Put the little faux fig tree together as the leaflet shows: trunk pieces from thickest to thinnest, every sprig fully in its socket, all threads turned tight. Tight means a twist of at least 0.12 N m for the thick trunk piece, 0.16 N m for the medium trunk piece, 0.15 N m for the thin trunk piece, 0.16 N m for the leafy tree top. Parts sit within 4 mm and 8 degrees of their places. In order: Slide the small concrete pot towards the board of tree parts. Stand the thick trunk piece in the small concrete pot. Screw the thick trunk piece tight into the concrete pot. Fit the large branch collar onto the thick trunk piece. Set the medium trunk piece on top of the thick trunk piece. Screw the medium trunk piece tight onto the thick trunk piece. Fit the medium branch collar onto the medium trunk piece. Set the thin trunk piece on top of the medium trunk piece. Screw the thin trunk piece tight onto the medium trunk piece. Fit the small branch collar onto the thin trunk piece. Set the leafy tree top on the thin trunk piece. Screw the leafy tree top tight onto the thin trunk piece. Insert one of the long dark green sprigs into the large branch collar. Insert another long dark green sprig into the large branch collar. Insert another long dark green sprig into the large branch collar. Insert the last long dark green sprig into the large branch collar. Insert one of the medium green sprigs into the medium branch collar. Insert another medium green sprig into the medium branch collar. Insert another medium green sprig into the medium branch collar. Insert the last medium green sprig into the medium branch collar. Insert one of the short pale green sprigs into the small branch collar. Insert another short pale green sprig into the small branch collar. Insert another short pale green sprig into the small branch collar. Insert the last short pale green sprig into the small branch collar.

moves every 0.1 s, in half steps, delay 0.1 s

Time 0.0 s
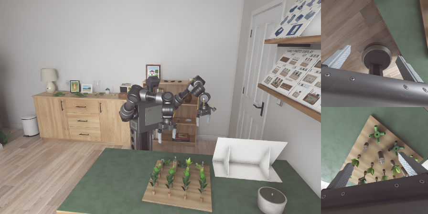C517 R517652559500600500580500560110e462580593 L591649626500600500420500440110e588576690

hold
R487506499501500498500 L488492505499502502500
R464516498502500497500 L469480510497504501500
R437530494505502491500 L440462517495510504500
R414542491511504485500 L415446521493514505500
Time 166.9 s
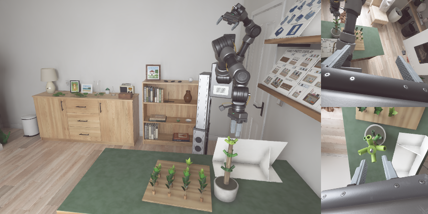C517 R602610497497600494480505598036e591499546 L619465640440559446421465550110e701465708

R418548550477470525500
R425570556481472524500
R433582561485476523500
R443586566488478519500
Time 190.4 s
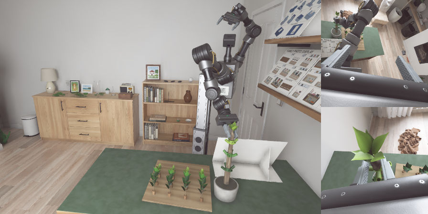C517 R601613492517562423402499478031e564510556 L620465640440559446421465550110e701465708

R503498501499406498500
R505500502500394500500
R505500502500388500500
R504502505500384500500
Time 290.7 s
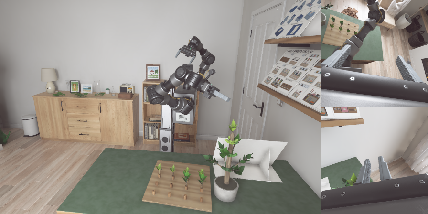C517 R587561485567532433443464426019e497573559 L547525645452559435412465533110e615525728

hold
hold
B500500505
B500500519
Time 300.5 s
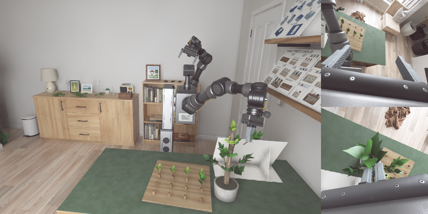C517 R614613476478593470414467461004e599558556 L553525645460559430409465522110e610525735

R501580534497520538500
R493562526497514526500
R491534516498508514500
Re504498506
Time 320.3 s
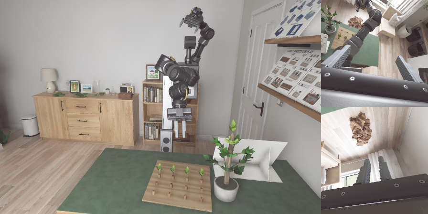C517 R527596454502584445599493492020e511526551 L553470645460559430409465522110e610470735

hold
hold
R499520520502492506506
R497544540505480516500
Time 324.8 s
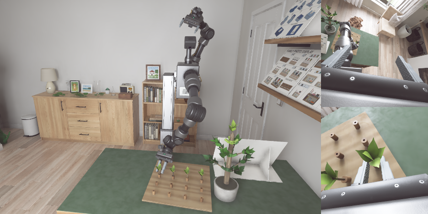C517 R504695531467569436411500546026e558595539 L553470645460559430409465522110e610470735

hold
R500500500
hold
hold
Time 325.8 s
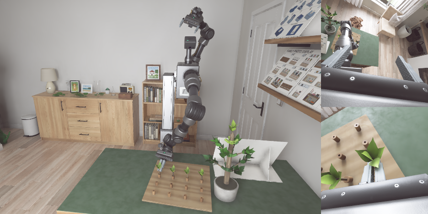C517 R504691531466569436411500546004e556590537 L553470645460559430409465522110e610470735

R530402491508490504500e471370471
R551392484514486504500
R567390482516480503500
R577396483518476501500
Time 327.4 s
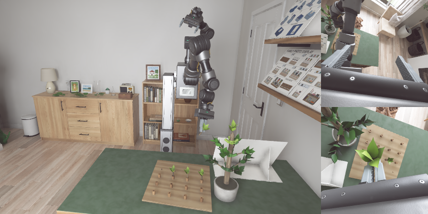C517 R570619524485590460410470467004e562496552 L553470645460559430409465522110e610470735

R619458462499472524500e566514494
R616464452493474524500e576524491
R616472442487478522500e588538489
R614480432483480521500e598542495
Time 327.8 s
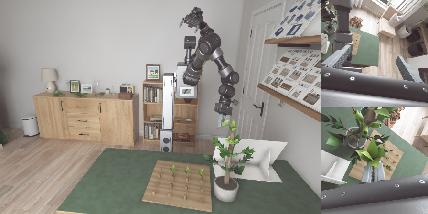C517 R594609517477587457426456450004e577497553 L553470645460559430409465522110e610470735

R603490424479482517500e594552495
R589500419477484515500e592554501
R554514430480486513500e568548500
R522520447486486510500
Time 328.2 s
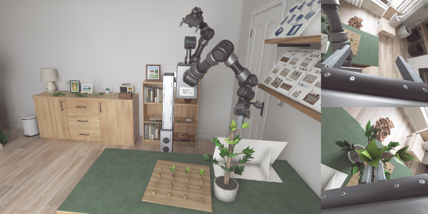C517 R615607502472577443439440448004e596507552 L553470645460559430409465522110e610470735

R503516470492490504500
hold
hold
hold
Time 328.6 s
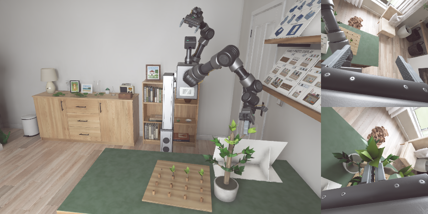C517 R618610494472572436446434449004e602512551 L553470645460559430409465522110e610470735

hold
hold
R496504498
R492508498
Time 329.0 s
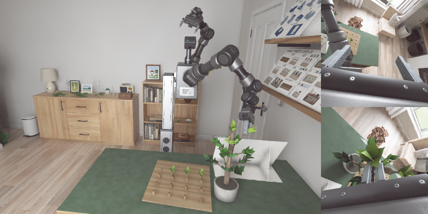C517 R618610495472572436446434449004e602512551 L553470645460559430409465522110e610470735

R486512500
R484514501
R480516501
R478518501
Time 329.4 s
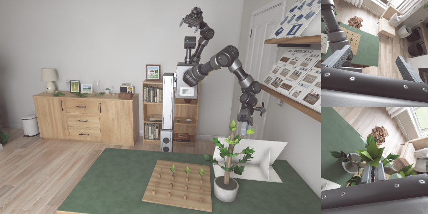C517 R615612494472572436446434449004e601513550 L553470645460559430409465522110e610470735

R476522501
R480516499
R488510498
hold
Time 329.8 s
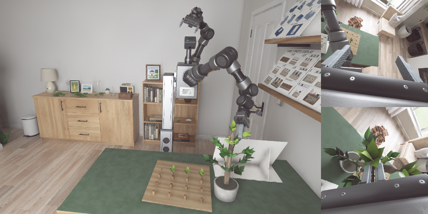C517 R611616494472572436446434449004e599515548 L553470645460559430409465522110e610470735

hold
hold
hold
R500502500500500500515
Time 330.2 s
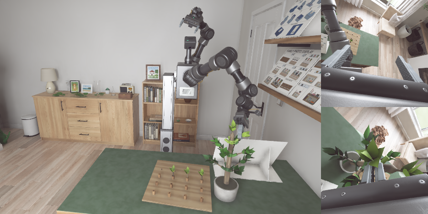C517 R611616494472572436446434449004e598515548 L553470645460559430409465522110e610470735

hold
hold
hold
R504490508
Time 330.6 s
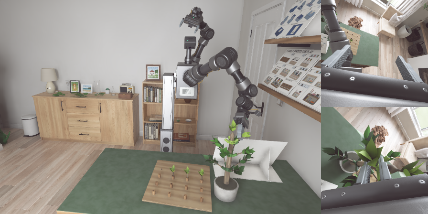C517 R611617494472572436446434449019e598515548 L553470645460559430409465522110e610470735

R509476520
R507462538502504498506
R500456556504510496500
R477468573508520490500
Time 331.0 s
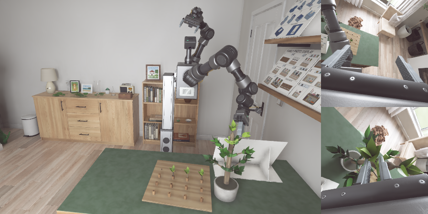C517 R612613498472572437445434449019e598511550 L553470645460559430409465522110e610470735

R445494588513532482500
R419524589519540477500
R409550579519540475500
R410570567515538473500e413528459
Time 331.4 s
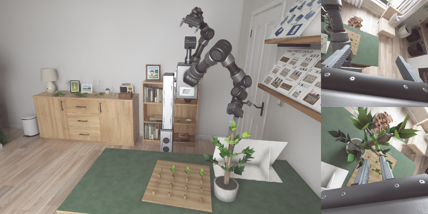C517 R603610515470580449429445456025e588505549 L554470646460559430409465523110e610470735

R416582557509534472500e419542459
R422588551505530472500e425554461
R426592547501526474500e439562464
R427594541495526476500
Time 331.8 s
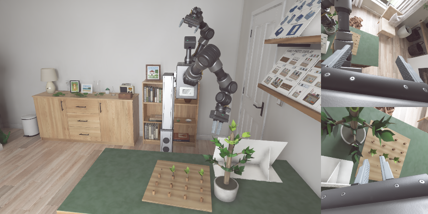C517 R585626527476589461411464472025e570513541 L553470645460559430409465522110e610470735

R427596533491524476500
R427598529487522478500
R427598525485522480500
R427596521481522483500
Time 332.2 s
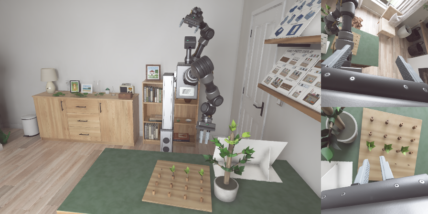C517 R570646534485590460403479490025e562530534 L553470645460559430409465522110e610470735

R425594519478522487500
R423594517476522489500
R418594515474522491500
R414592507472522493500
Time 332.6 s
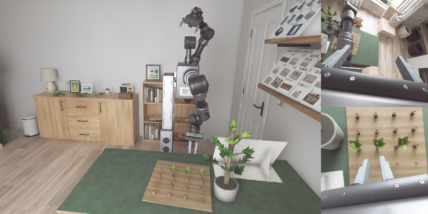C517 R555666538487585449401490508025e556555530 L553470645460559430409465522110e610470735

R412590503470524497500
R414582493472524499500
R427566485476520499500
R445548476482514499500
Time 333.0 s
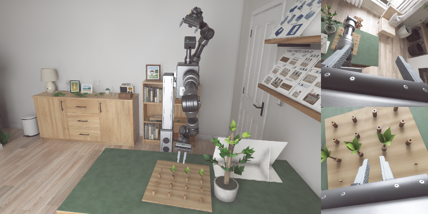C517 R537685538480574436404496526025e548581535 L553470645460559430409465522110e610470735

R469528479490508498500
R487512484
R496504494500502500500
hold
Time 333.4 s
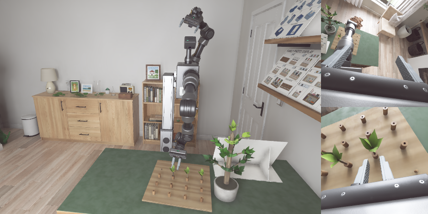C517 R529692534476569431406500533025e546587537 L553470645460559430409465522110e610470735

hold
hold
hold
hold
R496504490
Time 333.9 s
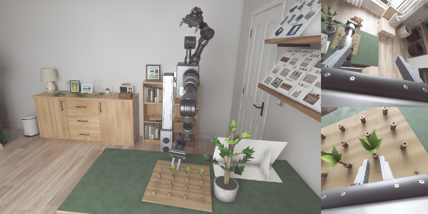C517 R529692534476569432406500533025e546587537 L553470645460559430409465522110e610470735

R491510478
R489516466
R487518464
R491512474
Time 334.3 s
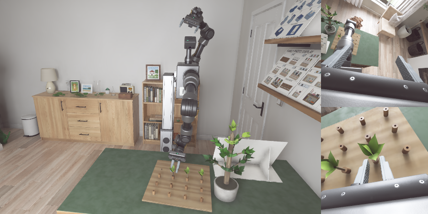C517 R527694529475569431406500533025e547586536 L553470645460559430409465522110e610470735

R496506488
hold
hold
hold
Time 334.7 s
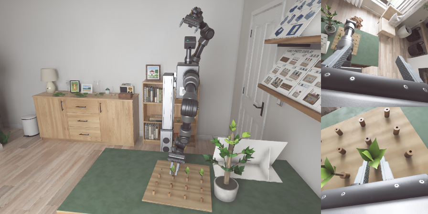C517 R526696526476569432406500533025e548586536 L553470645460559430409465522110e610470735

R500498500500500500474
hold
R500500500
hold
hold
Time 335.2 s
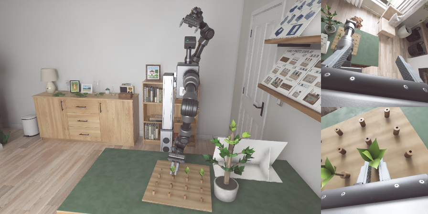C517 R526696526476569432406500533010e548586536 L553470645460559430409465522110e610470735

hold
hold
hold
R500480500
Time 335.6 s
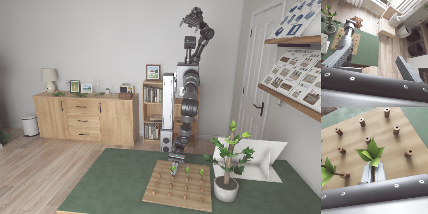C517 R527696526476569432406500533005e548586536 L553470645460559430409465522110e610470735

R500458500
R504436498504502500500
R510426492510504498500
R523416479522502497500
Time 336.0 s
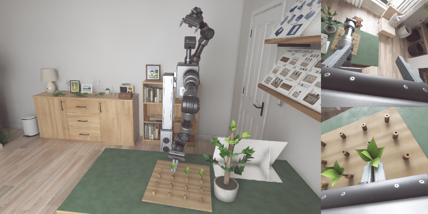C517 R527688526475569432406500534005e549579534 L553470645460559430409465522110e610470735

R537410467532500495500
R553406458540494491500e530330497
R561406458542486487500
R564404456539478483500
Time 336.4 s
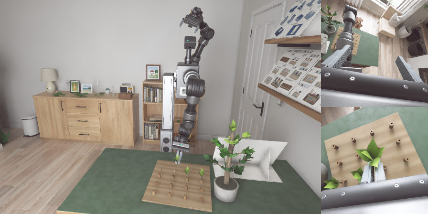C517 R534671520478582447406496533005e554551531 L553470645460559430409465522110e610470735

R566404454535472479500
R568406452531466475500
R570404450527460473500
R572404447523456469500
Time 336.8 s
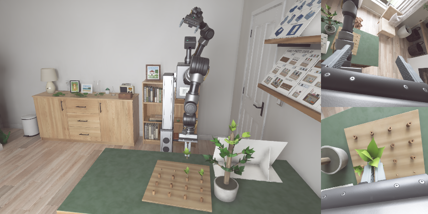C517 R547651511498594467401503515005e558523537 L553470645460559430409465522110e610470735

R574406447519454467500
R576406445515454465500
R576410445511454466500
R578412441509454464500
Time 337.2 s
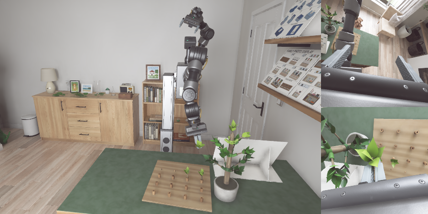C517 R562632501526595484404524487005e555511542 L553470645460559430409465522110e610470735

R582418441507456464500
R584426439507458466500
R586434437509460468500
R584450441511464472500
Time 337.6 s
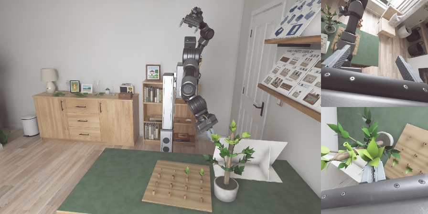C517 R578615489550586501421547461005e547515541 L553470645460559430409465522110e610470735

R580468447509468476500
R572486455509472482500
R563498468510476486500
R552512488508480490500
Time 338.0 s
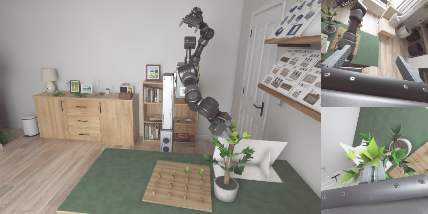C517 R593607478561576521441562448005e543539534 L553470645460559430409465522110e610470735

R536520507504482494500
R518514511500488496500
R506504506
hold
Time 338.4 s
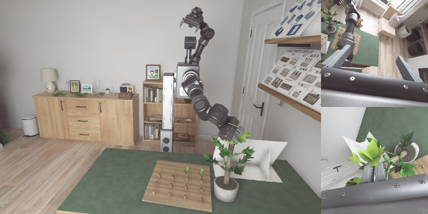C517 R601610477562572531451566443005e550554531 L554470645460559430409465522110e610470735

hold
hold
R500506506
R500510512
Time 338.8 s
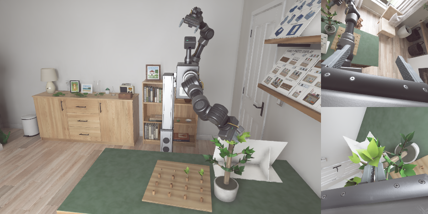C517 R601610477562572531452566443005e550554531 L553470645460559430409465522110e610470735

R499512516
R499512516
R499516520
R499518524
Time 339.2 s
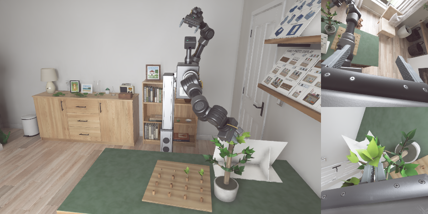C517 R601613479562572531452566443005e548551531 L553470645460559430409465522110e610470735

R501520524
R499514518
R500508512
R500504506
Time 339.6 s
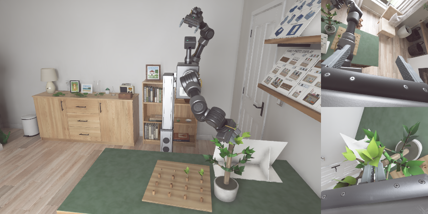C517 R601616484562572531452566443005e547548532 L553470645460559430409465522110e610470735

hold
hold
R500502502500500502515
hold
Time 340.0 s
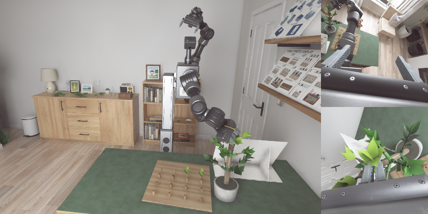C517 R601616484562572531452566443005e546547532 L553470645460559430409465522110e610470735

hold
hold
hold
hold
R494490496
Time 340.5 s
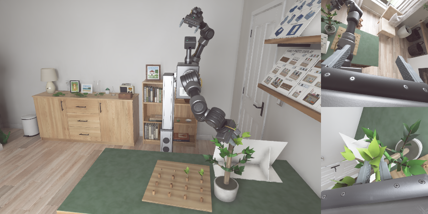C517 R601617484562572531451566443020e547547532 L553470645460559430409465522110e610470735

R482476491
R464466489498504502506
R444464496494510506500
R426474513492518512500
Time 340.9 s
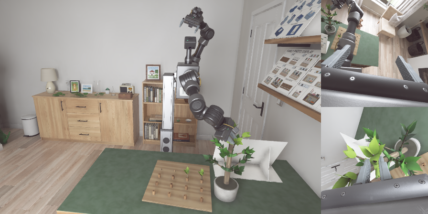C517 R597613483562573530450566443020e544545533 L553470645460559430409465522110e610470735

R411490535489526518500
R408512555489530520500e519374535
R408530569489532522500e535392533
R417548575493530520500e537426527
